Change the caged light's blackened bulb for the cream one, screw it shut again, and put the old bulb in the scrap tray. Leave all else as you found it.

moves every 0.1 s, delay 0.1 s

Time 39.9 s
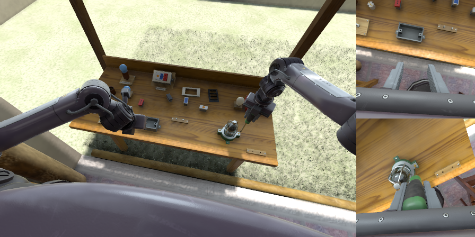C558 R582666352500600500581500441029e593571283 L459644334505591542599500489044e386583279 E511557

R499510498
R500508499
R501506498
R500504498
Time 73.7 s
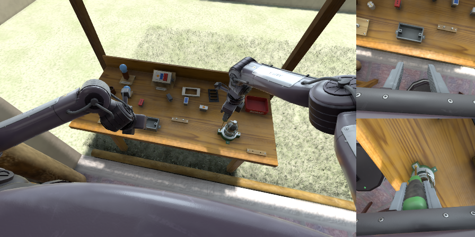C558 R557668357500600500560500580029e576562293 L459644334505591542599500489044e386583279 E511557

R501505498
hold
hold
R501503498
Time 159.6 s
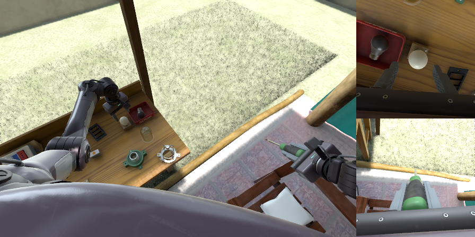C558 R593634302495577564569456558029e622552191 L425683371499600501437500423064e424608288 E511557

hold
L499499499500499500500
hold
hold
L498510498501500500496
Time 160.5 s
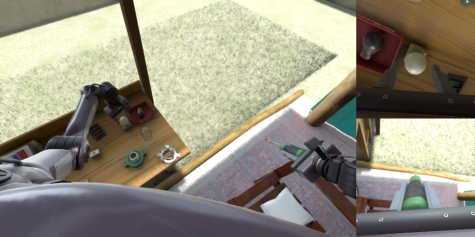C558 R593634302495577564569456558029e622552191 L424693370500600500442500418060e424607290 E511557

L499516499
L500507499501500500500
hold
hold
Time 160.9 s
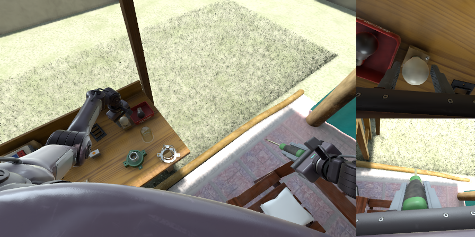C558 R593634302495577564569456558029e622552191 L424699370500600500442500419056e424606291 E511557

L499499498500500500496
hold
L500499499500500500496
hold
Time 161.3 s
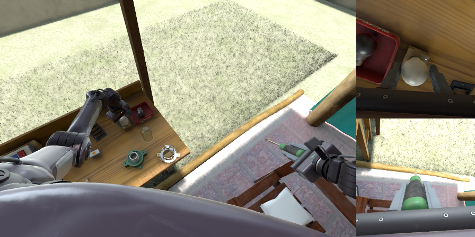C558 R593634302495577564569456558029e622552191 L424699370500600500442500419052e424606291 E511557

L500499499500500500496
hold
L500499499500500500496
hold
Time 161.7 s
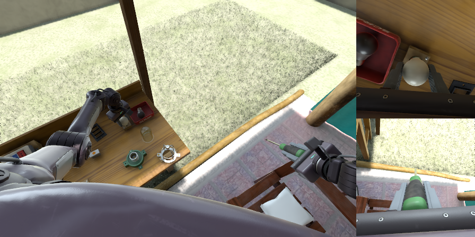C558 R593634302495577564569456558029e622552191 L424699370500600500442500419044e424606291 E511557

L499499499500500500496
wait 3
L500499498
L500498498
L500490499e497498500
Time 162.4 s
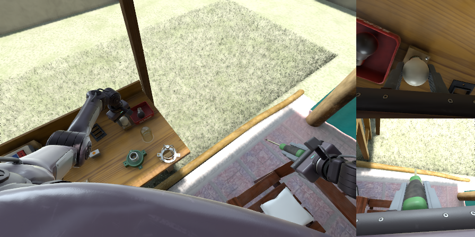C558 R593634302495577564569456558029e622552191 L424699370500600500442500419043e424606291 E511557

L501480499500499500500
L501475498500495500500
L502476494500490499500
L508481479500489499500
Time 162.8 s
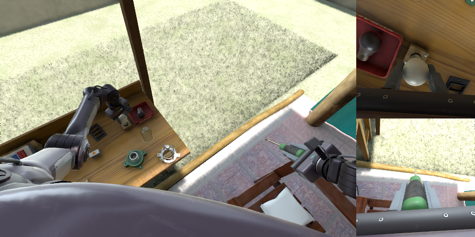C558 R593634302495577564569456558029e622552191 L424692370499600500445500417043e423607289 E511557

L515486463500490500500
L517490455500490500500
L518492454499490500500
L519493454499490500500
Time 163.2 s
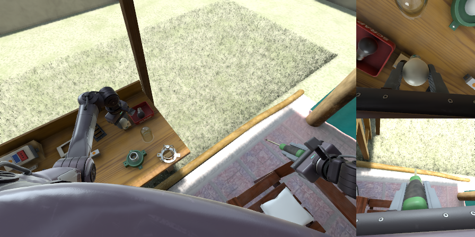C558 R593634302495577564569456558029e622552191 L429685357500600501459501409043e429617274 E511557

L519493454499490500500
L518493454499490500500
L518493455500491500500
L517493456500492500500
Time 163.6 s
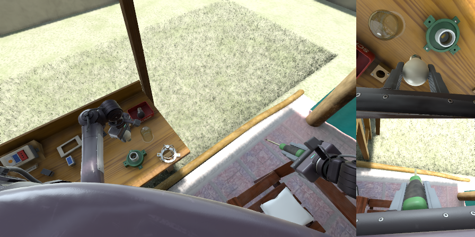C558 R593634302495577564569456558029e622552191 L437681337500600500473500404043e443623256 E511557

L515494460499492500500
L510502474499491499500
L504509487500492499500
L500508496
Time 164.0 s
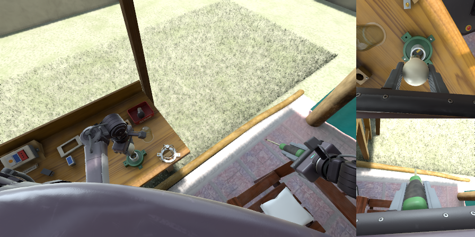C558 R593634302495577564569456558029e621552192 L443680321499600500487500401043e450623240 E511557

hold
L500500500500500500500
L500499499
L499500499
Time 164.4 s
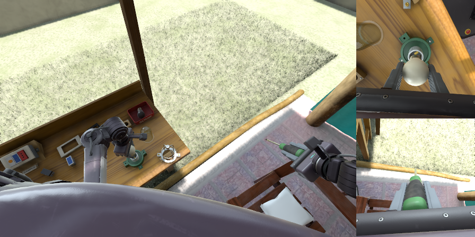C558 R593634302495577564569456558029e622552191 L444682320500600500490500400043e448623238 E511557

L498505499
L498511499
L498511500
L499509499
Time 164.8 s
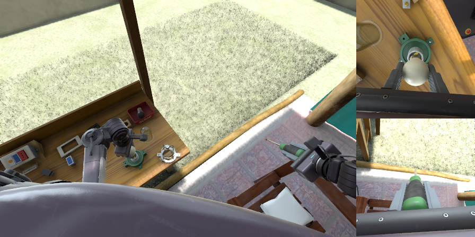C558 R593634302495577564569456558029e622552192 L444684320499600500490500400043e444624238 E511557

L500508499
L499507499
L499507499
L499507499
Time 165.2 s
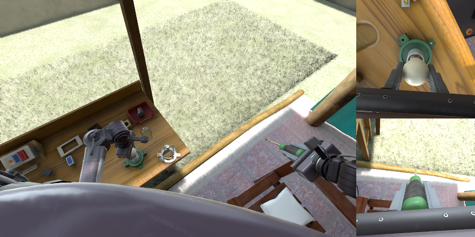C558 R593634302495577564569456558029e622552192 L444688320499600500490500400043e438623238 E511557

L499507499
L499507500
hold
hold
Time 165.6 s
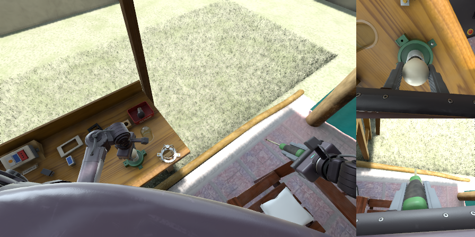C558 R593634302495577564569456558029e622552192 L444691320499600500490500401044e434623238 E511557

hold
L500501499500522499500
L500501499500545499500e481498515
L500501499500553500500
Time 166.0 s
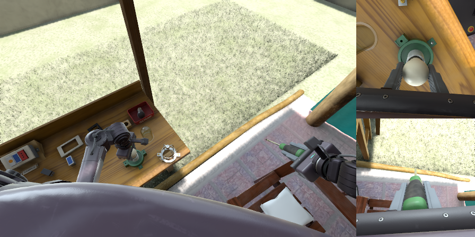C558 R593634302495577564569456558029e622552192 L444691320500600500468500405043e431623241 E511557

L500501499500554500500
L500501499500553500500
L500501499500553500500
L500501499499554500500
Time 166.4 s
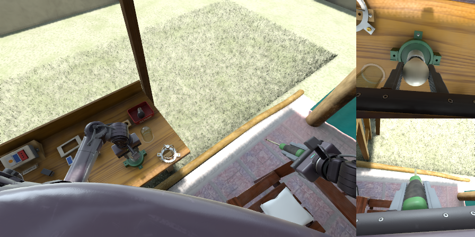C558 R593634302495577564569456558029e622552192 L444692320500600501409500458043e417619248 E511557

R499499499 L500501499499554500500
L499501498500553500500
L499501499500553500500
L499501499500553500500
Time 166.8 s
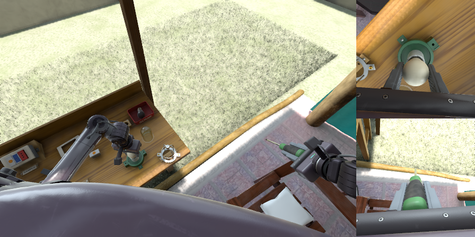C558 R593634302495577564569456558029e622552192 L444692320500600500407500537043e406613255 E511557

L499501499500553500500
L499501499500553500500
L499501499500553500500
L499501499500553500500
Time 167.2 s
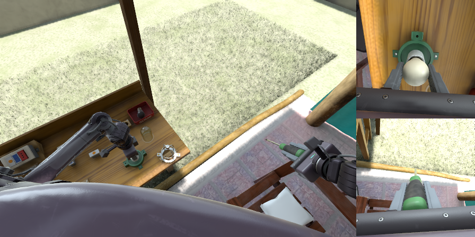C558 R593634302495577564569456558029e622552192 L444692320500600500454500589043e400608261 E511557

L498501499500553500500
L498501499500553500500
L498501499500553500500
L498501500500553500500
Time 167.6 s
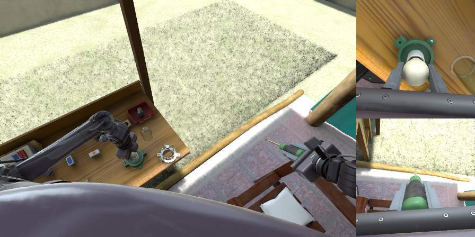C558 R593634302495577564569456558029e622552192 L444692320500600500532500595043e395602267 E511557

L498501500500553500500
L498501500500554500500
L499501500501554500500
L499501500501553500500e498494508
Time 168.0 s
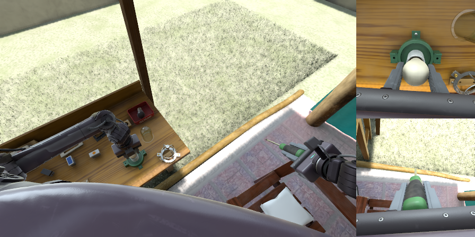C558 R593634302495577564569456558029e622552192 L444692320500600500591500541043e392597272 E511557

L499501500500553500500
L499501500500553500500
L499501500500553500500
L499501500500553500500
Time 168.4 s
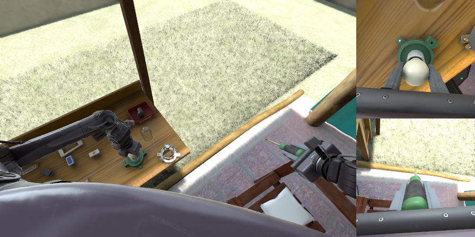C558 R593634302495577564569456558029e622552191 L444692320500600500593500463043e391594276 E511557

L499501500500553500500
L499501500500553499500
L499501500500554499500
L499501500500553500500
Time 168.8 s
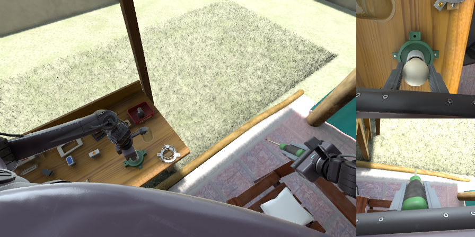C558 R593634302495577564569456558029e622552191 L444692320500600500537500407043e390590279 E511557

L499501500500550500500
L499501499500531500500
hold
hold
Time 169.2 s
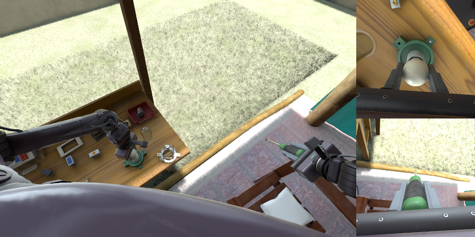C558 R593634302495577564569456558029e622552191 L444692320500600500471500404043e389587282 E511557

L499501499500500500500
hold
L499500499
hold
hold
hold
L499499499500500500500
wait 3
L499499499500500500512
hold
hold
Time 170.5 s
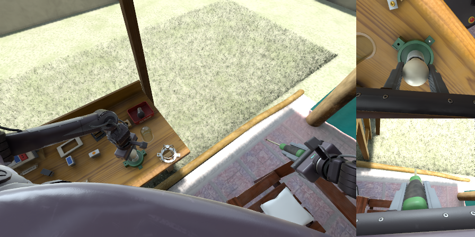C558 R593634302495577564569456558029e622552191 L444692320500600500469500405043e389587281 E511557

hold
hold
hold
L501500500
